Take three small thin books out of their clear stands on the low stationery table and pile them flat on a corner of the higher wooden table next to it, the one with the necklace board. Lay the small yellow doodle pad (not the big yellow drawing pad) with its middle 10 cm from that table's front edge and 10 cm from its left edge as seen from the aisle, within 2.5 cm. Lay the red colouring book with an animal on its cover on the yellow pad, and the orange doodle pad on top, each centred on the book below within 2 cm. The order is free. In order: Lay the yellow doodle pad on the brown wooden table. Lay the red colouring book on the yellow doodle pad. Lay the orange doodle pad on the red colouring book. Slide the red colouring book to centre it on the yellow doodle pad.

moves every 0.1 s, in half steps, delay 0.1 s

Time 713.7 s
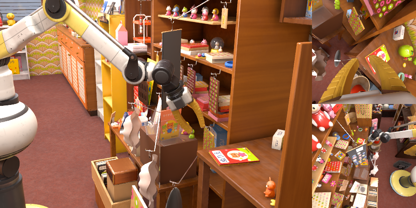C518 R538619541548587510587453486031e416509552

R483480554515524523497
R485482556515524523500
R485484553515524523496
R485486556517526524500
R487484557517526524497
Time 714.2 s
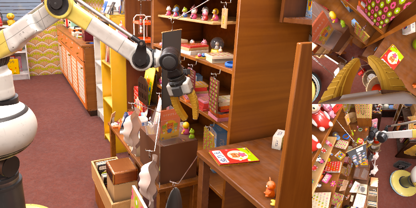C518 R534614556532594514588476460025e415507559

R488486555517524522500
R486486554517524522500
R485486556517526524500
R487488560517526524500
R488490558515524523500
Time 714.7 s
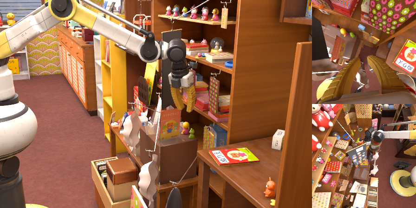C518 R530610570516596522579501438022e417509563

R487490560517524522500
R487492560517524522500
R486496561517526524500
R486504564517526524500
R487512567517524522500
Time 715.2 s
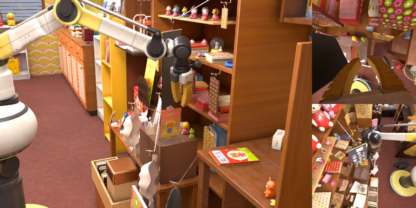C518 R527608586503594534559525424022e420513567

R488522562514520518500
R490530552511514515500
R496526534506508509500
R498514516503504502500
hold
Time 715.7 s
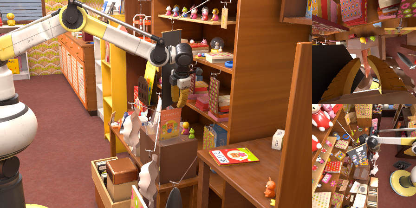C518 R525614599496591542544539419022e423520570

R500500500502500501500
hold
hold
R501520508
R503538517
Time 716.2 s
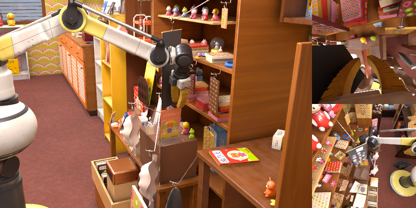C518 R524614600496590543544540419022e423520570

R502546521
R501544520
R499538519
R500532517
R499518509
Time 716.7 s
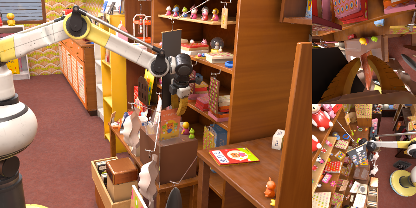C518 R525626605496590543544540420022e425527573

hold
hold
R501500498500500500477
hold
R500500500
hold
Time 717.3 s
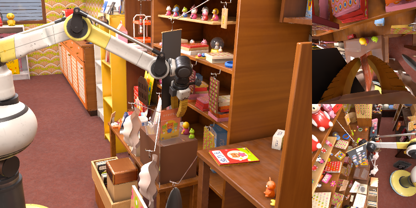C518 R525627605496590543544540420022e426528573

hold
hold
R501498498
R505490489
R511478481
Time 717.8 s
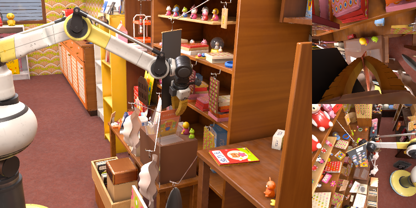C518 R525627605496590543544540419002e426528573

R512462479
R511448481
R509442480
R509446480
R506466487
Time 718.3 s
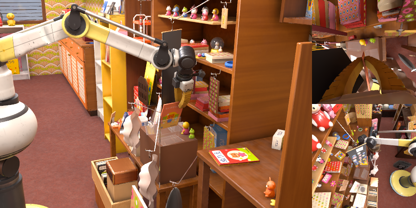C518 R528615600496590542544540419002e425525571

hold
R500498500
hold
R503494500
R517472497501502496500
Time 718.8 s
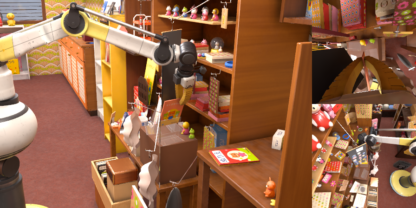C518 R528612599496590543544540420002e424524570

R533448494502504494500
R541436490505504493500
R541434487504502491500
R531440473500496486500
R519446460495490479500
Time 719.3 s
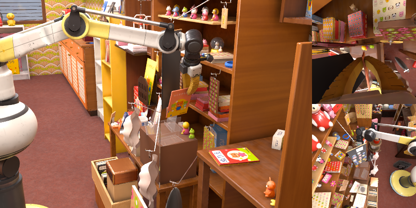C518 R537598596502590544545539420002e425526569

R512462445490484476500
R505480442489478475500
R506494443486474475500
R509500443485474477500
R509502445483474478500
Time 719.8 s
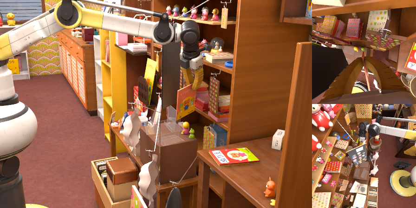C518 R540591582514592538566520427002e421516565

R511504444482472477500
R512506445482474477500
R513508448483474478500
R514508449483474478500
R515508447483472478500
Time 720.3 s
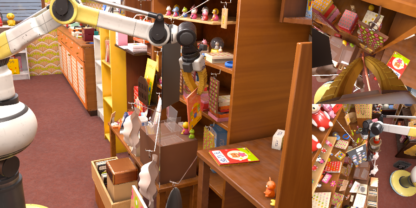C518 R543593568524593529583495445002e419512561

R517508448483474478500
R518508451485474477500
R521508453485474477500
R522508452485472477500
R524510456485474477500
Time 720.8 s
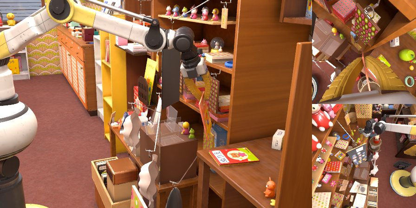C518 R547595554537590523591471469002e418511557

R527510455485474477500
R527510455485474477500
R528514456485472477500
R529518459485472477500
R532520459486472475500
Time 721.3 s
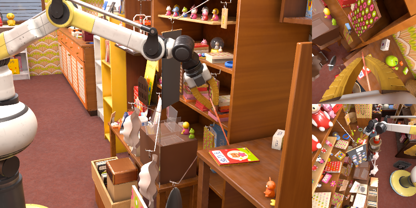C518 R554598543549585522587451497002e418514552

R535528461486474475500
R537538462487474476500
R534552473488480482500
R528560485492486487500
R512560494
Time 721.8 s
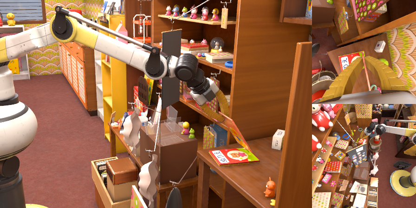C518 R563608534559577524574437522002e422526546

R496554495
R480552493
R474554491
R474556491
R480558493
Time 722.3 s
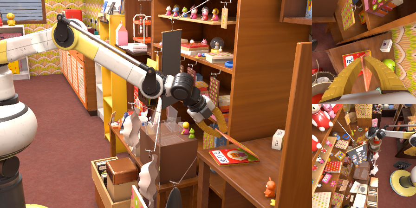C518 R560623533561576525572435523003e424533545

R488556496
R494550498498500503540
R497532500
hold
R500504500499500504500
